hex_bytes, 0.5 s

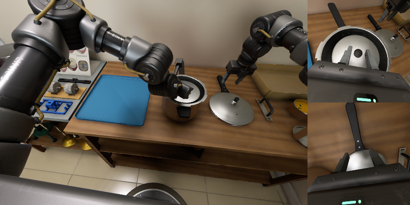R 412 436 523, 2 99 14, 99 0 -11, 60. L 138 383 415, 52 61 59, 75 1 -67, 40. Base. Head 8 49. Camera 521, 0 76 65, 100 0 0

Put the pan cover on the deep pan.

7D880699780080080073F9167DF6F982079B7E9A3C800800800800800
